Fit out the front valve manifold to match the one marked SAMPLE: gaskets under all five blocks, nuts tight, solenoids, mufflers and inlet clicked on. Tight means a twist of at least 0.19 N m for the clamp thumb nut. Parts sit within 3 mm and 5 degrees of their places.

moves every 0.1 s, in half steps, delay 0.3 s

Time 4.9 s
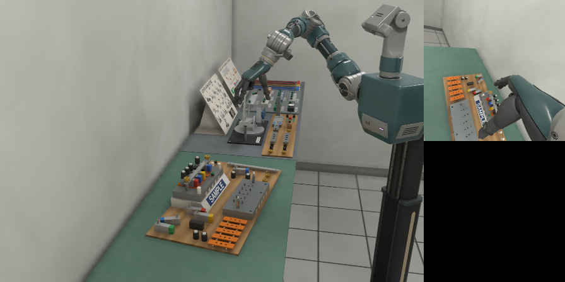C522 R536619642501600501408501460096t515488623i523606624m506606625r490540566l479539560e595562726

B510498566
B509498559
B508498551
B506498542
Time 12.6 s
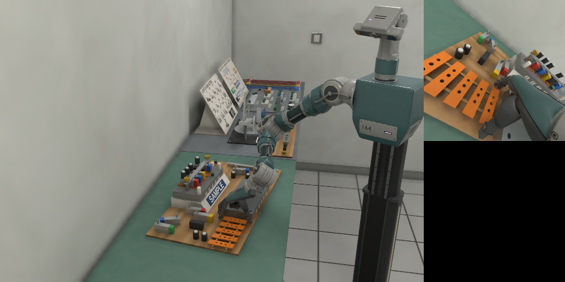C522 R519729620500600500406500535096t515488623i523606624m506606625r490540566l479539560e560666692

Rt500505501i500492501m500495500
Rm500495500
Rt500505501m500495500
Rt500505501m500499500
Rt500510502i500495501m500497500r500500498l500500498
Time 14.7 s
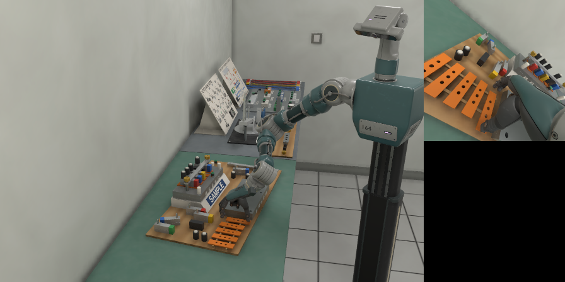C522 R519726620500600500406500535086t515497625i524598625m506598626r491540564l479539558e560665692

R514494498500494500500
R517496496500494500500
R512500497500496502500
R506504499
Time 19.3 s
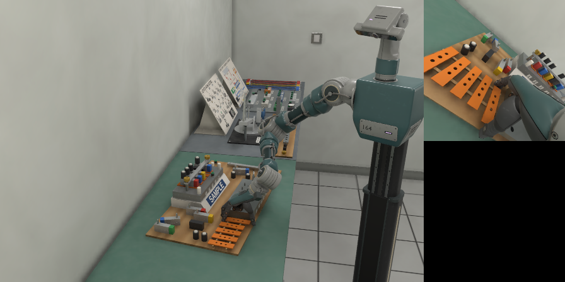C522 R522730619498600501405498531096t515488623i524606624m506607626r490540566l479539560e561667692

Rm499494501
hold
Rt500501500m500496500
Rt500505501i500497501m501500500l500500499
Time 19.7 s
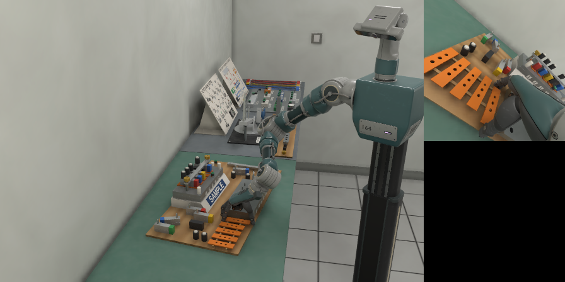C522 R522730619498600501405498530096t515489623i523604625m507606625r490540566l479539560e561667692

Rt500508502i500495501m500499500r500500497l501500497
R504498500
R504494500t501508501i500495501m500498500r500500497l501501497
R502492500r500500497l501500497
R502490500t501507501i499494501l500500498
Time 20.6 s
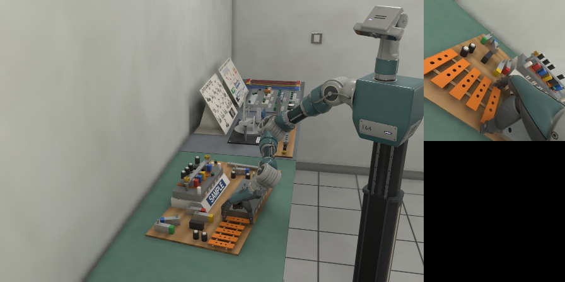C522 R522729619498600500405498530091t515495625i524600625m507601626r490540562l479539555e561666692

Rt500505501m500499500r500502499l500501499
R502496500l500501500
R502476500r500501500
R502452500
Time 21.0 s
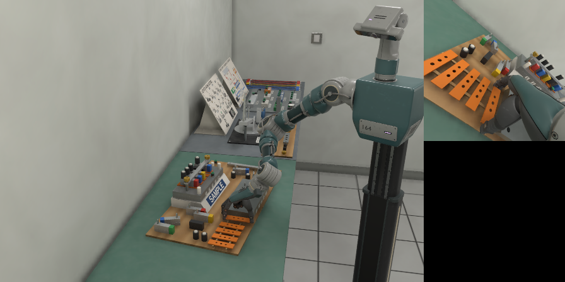C522 R522728619498600500405498530091t515495624i524600625m507601625r490540559l478540553e561666693

R502434500
R504428504e479466510
R505434511e480462516
R506442519500502500500e487460523
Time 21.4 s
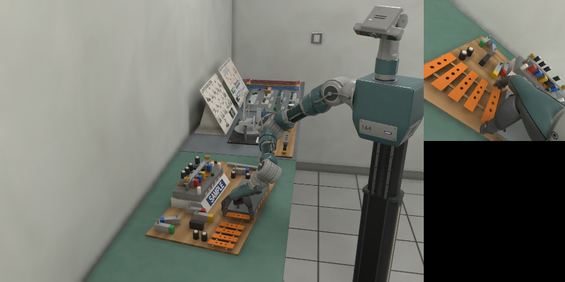C522 R522723619498600500405498530091t515494624i524600625m507601625r490542558l478541553e560664693

R509454531
R510464539500502500500
R513478550
R514490560500502500500
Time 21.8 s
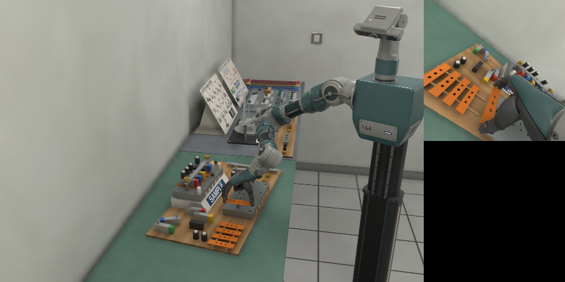C522 R522710621498600500405498530091t515494624i524600625m507601625r490542559l478541553e556657697

R517500568500504500500
R516508572
R517514568500502498500
R517516564e451324452
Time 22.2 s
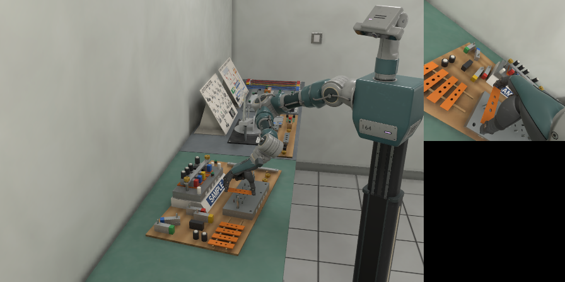C522 R524704631498600500405498532091t515494624i524600625m507601625r490542559l478541553e556643706

R517516562500502498500e469372450
R516516576500504500500e486404462
R522522593500504500500e493430469
R522524591500504498500
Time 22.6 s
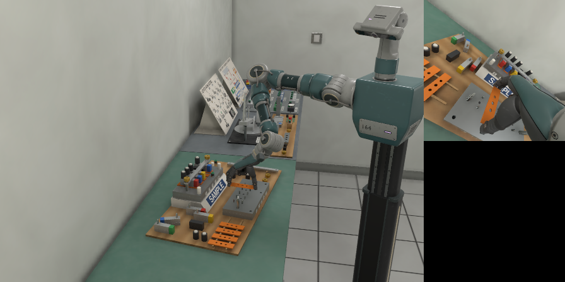C522 R528707647499600500406499533091t515494624i524600625m507601625r490542559l478541553e548610705

R518524572
R513526548
R509528525
R505520509502502500500
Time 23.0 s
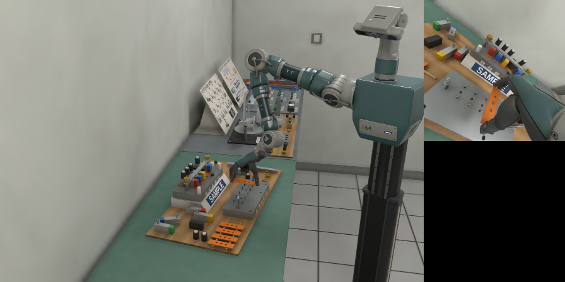C522 R531712665499600499406499535091t515494624i524600625m507601625r490542559l478541553e546595699

hold
hold
Rt501505501i499495501
hold
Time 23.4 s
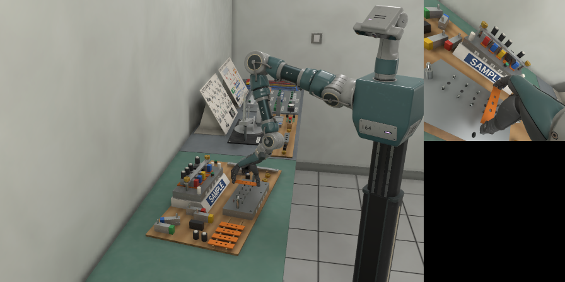C522 R533717671500600500407500536091t515494624i524600625m507601625r490542559l478541553e547598700

hold
hold
hold
R500500500
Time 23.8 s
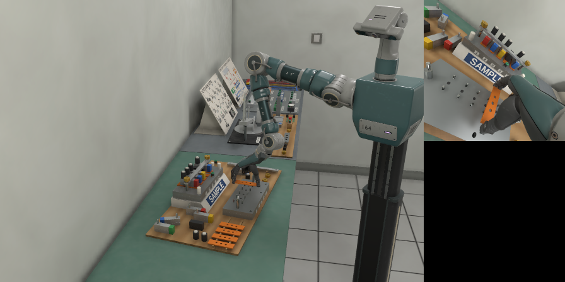C522 R533717671499600500407500537091t515494624i523600625m507601625r490542559l478541553e547598700

hold
R502500498
hold
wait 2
R504504498498498502500
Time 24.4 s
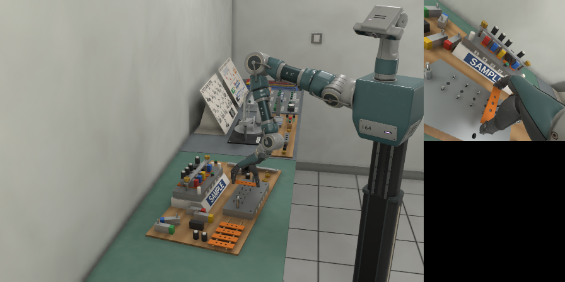C522 R533718671499600500407500537091t515494624i523600625m507601625r490542559l478541553e547598701

R504508496
R504510496
R504510496
hold
hold
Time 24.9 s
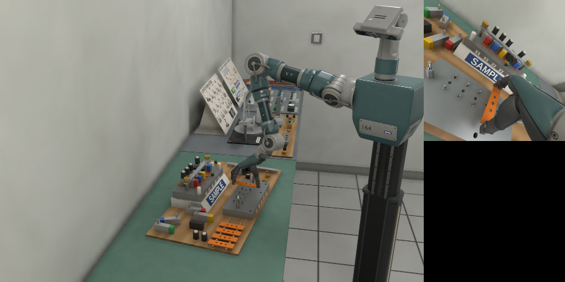C522 R533719671499600499407499536091t515494624i523600625m507601625r490542559l478541553e547600701

hold
R502500498
hold
R502500498
hold
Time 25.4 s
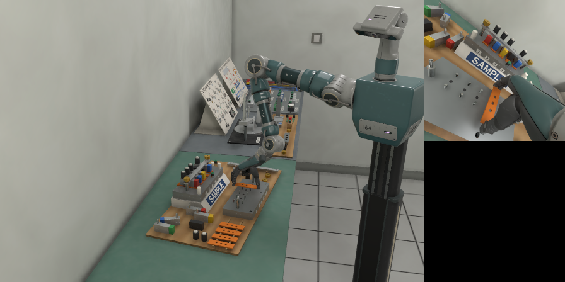C522 R533720671499600499407499536091t515494624i523600625m507601625r490542559l478541553e547602702

Rt499505501l501500501
hold
hold
hold
hold
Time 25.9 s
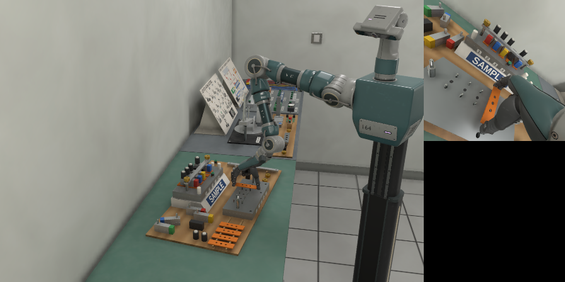C522 R533720670499600499407499536091t515494624i523600625m507601625r490542559l479541553e547602702

R502502500t501506501
R502506500l500500499
R502508500
R502508500t501505501
R502508500498500498500i500496501
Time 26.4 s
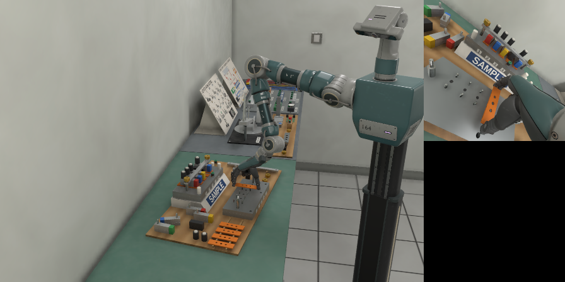C522 R533721670499600499407499536091t514494624i523600625m507601625r490542559l479541554e547602702

R502508500498500496500t500504501i500497501l500500501
R502508500498500496500r500500501
R502508498498500496500i499496501
R502506498t500506501i499495501
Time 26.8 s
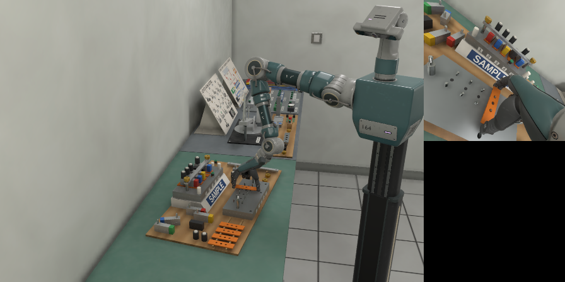C522 R533723671500600498407501536091t515494624i524600625m507601625r490542559l478541553e548604703

Ri499494501m500498500r500500499
Rt501507501i500494501l501500499
Rr500501498
Rt501505501i500496501r500501499l500500499
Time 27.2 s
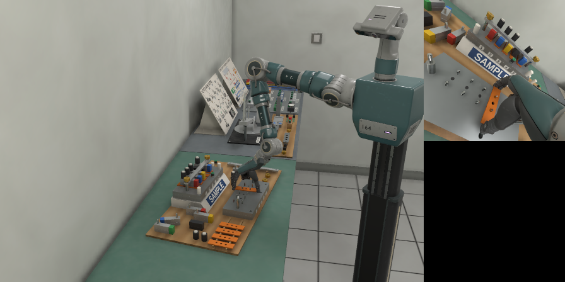C522 R533724670503600498407503536091t514494624i523600625m506601625r490542559l478541554e548605704

Rt500502500i500499500m500499500r500500501l500500501
Rt500499500i500501500m500501500
Rt500498500i500501500m500502500l500500501
Rt500498500i500502500m500502500
Rt500498500i500502500m500503500
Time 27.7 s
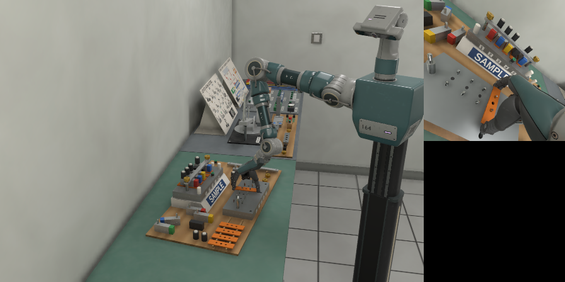C522 R533724670503600498407503536092t514494624i523600625m506601625r490542558l478541553e548605704

Rt500498500m500501500
Rt500498499
R502496500t500497499i499501500m500501500
R502480500t501495499i500502499m500502500r500500502l500499502
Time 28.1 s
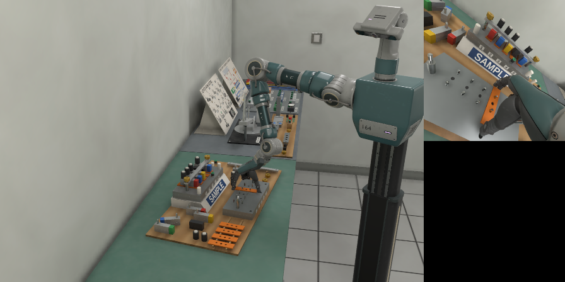C522 R533724670503600498407503536096t514492624i524603625m507603625r490542559l478541554e548605704

R500462496t501497499r500500503l501499504
R496456483t501500500r500501503e493452475
R493464469m500501500r500500502l501499503e492468477
R486476446r500500502l500500502e498502498
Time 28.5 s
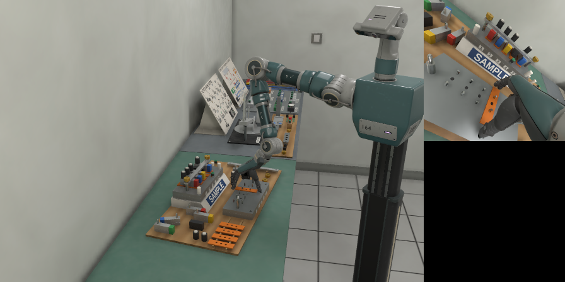C522 R533723671502600498407503536096t514488623i523603625m507605625r490542560l478541554e547603703

R478488425500500502500l500500501e504542521
R475496415r500499502l500500501
R477500413500498502500
R475500413502498502500
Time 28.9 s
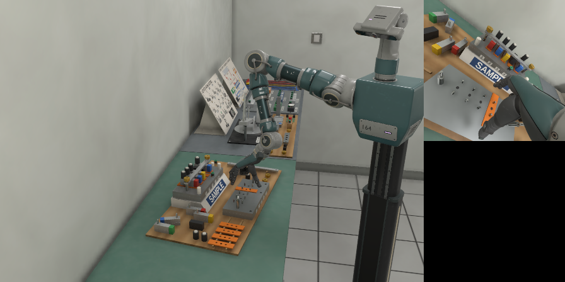C522 R531715664503600498407503535096t515487623i523602626m507606625r490542563l479539559e546597699

R475500413r500499501e550686522
R476500407500500502500e533666473
R475500397e513636439
R473502395502498504500e501610420
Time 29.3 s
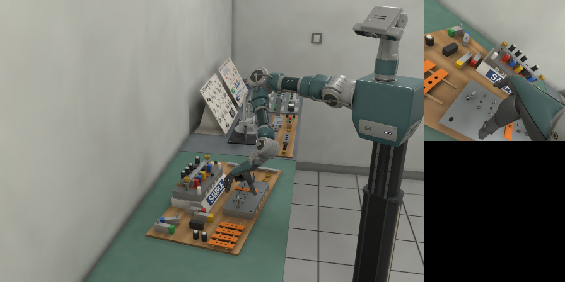C522 R525714646501600499406502535096t515488623i523602626m507606625r490541565l479539560e552624709

R471500396
R473498398
R474498403500500502500
R476500407500500504500
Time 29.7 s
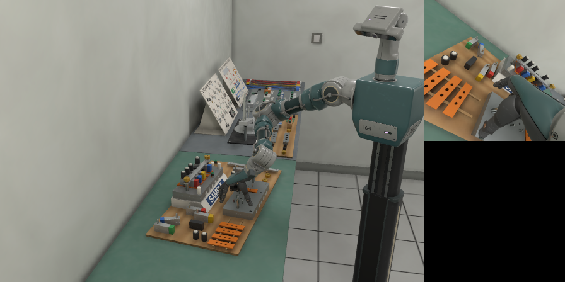C522 R520714628501600499406501535096t515488623i523602626m507606625r490540566l479539560e556656698

R477502413
R481510430e492514429
R487518450500500502500
R493524471
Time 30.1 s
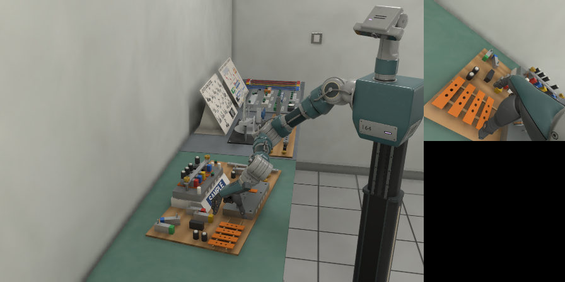C522 R513714606500600500406500535096t515488623i523602626m507606625r490540566l479539560e555669676

R497528488500498502500
R502524496
R504512500
hold
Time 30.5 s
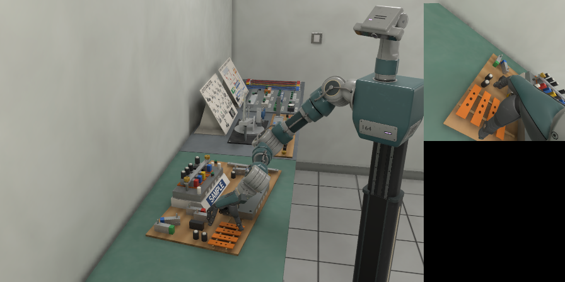C522 R508718592499600500406499535096t515488623i523602626m507606625r490540566l479539560e554672664

hold
hold
hold
hold
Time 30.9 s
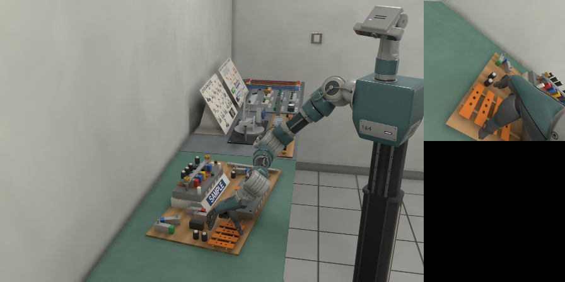C522 R508722591498600500406498534096t515488623i523602626m507606625r490540566l479539560e555673664

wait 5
R504518500500502500500
R504536500
R504538498
R502530500
R504516500
hold
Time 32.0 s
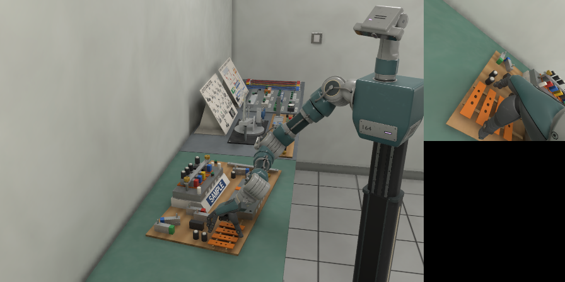C522 R508724592499600500406499535096t515488623i523602626m507606625r490540566l479539560e556674663

R504498500
Rt500506502i500499500m500497500
Rt500507502i500497500m500495500
Ri500498500m500495500
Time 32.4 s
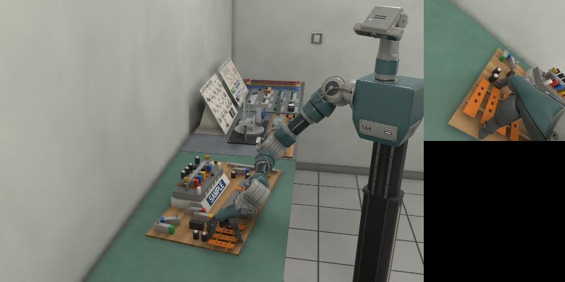C522 R508730591499600500406499535096t515488623i523602625m507606625r490540566l479539560e557675663

Rt500501501i501505499m499500500
Rt500506501i500503499m500499500r500500499l500500499
Rt500509502i500501499m500498500r500500497l500500497
R502496500t500507502i500499501l501500497
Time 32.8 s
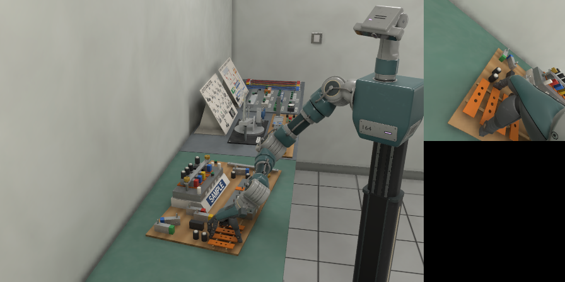C522 R508730592498600500406499535094t515491624i523599626m507602625r490540566l479539560e557675663

R502478500t501506501i500497501m500497500r500500497
R502458500i500496501r500500497l501501498
R502444500502500500500l500500498
R504440502502498500500t500506501i500495501r500500497l500500498e481480508
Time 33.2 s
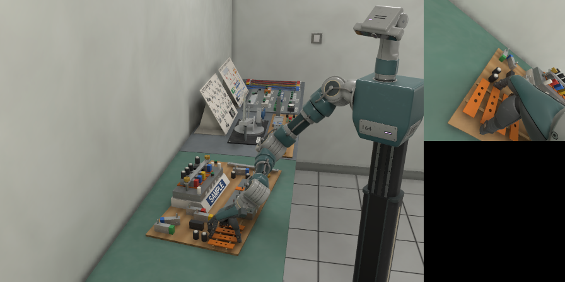C522 R508730592499600500406499535092t515494625i523601626m506601625r491540563l479539557e557675663

R505442509500490500500l500500498
R506448515500484500500
R510460521500480500500r499501499l500501499
R511472525500476498500
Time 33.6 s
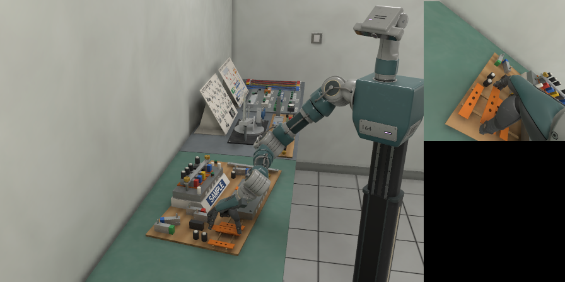C522 R508719592498600501406498535091t515494624i523600626m506600625r491540560l479540555e554672664

R511484529500472498500
R512490534500466500500r500501499l500501499
R514492536500464500500
R514492538500462498500
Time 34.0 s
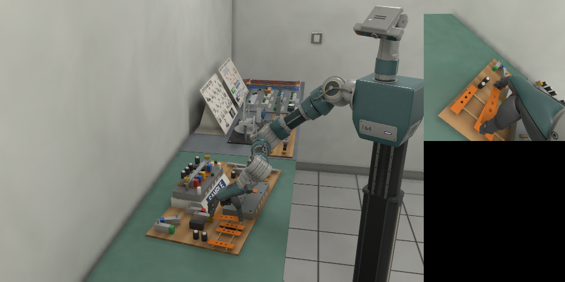C522 R510711595498600500403498523091t515494624i524600626m506600625r490540559l479540553e552667673

R514492538500462498500
R514492538500462500500
R514492538500464500500
R514492538500464498500
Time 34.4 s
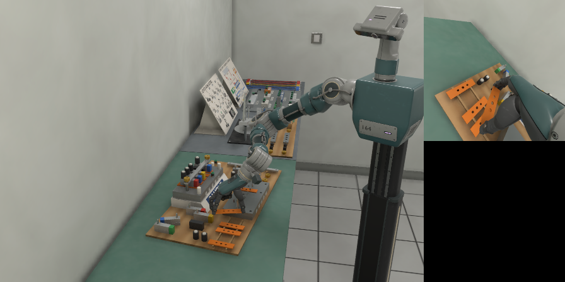C522 R512709602498600500400498497091t515494624i524600626m506600625r490541558l478541552e551658688

R514492538500462498500
R514490538498462498500
R514492538498462498500
R514492538500464500500
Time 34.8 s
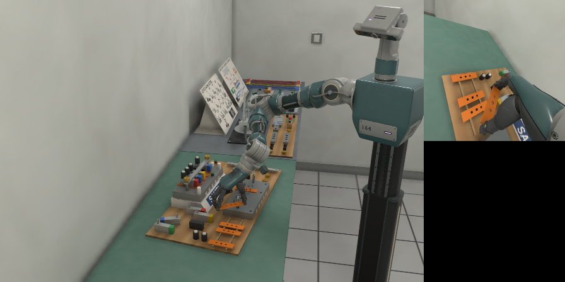C522 R515707612499600501406499466091t515494624i524600626m506600625r490541558l478541552e551643701

R514492538500464500500
R514490538500462498500
R514490538500462498500
R514490538498462500500
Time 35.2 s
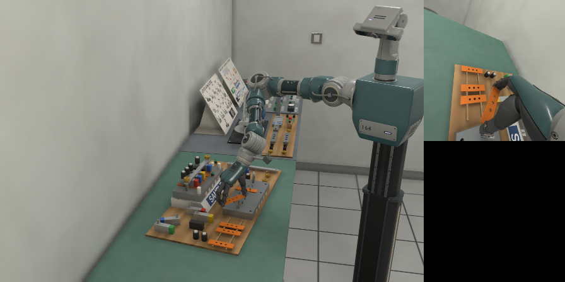C522 R517706619499600500418500443091t515494624i524600626m506600625r490541558l478541552e550620707

R514492538498462500500
R516492538500462498500
R516492538500462498500
R514492538500464500500
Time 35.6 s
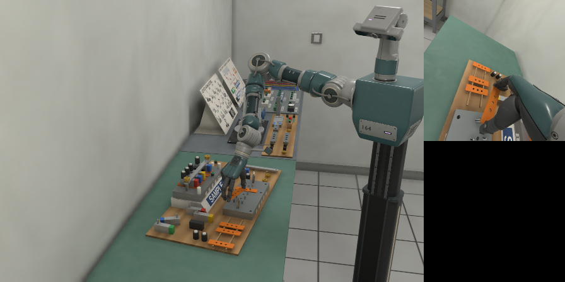C522 R520704627499600500440500420091t515494624i524600626m506600625r490541558l478541552e550601706

R514492538500464500500
R516492538500462498500
R516492538500462498500
R514492538500462500500
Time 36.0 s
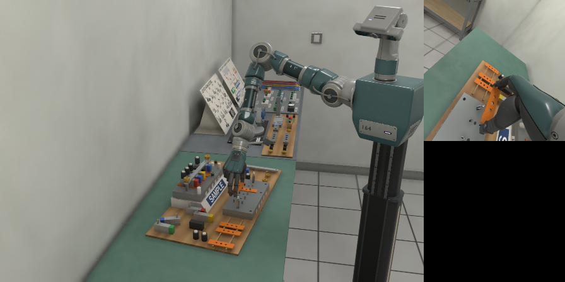C522 R522703635500600500464500407091t515494624i524600626m506600625r490541558l478541552e552590704

R514492538500462500500
R516492536500462498500
R516492538500464498500
R514494538500464498500
